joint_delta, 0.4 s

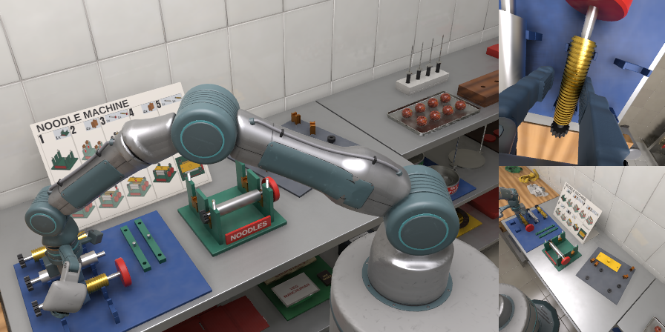R joints -43 58 69 0 53 -34, 541 468 41, 0 0 -100, -97 23 0, 45. Torso joints 233. Base. Camera -325 705 928, 62 -54 -57, -68 -73 -5

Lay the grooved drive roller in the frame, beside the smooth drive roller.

R501501497500503499455 B500500500
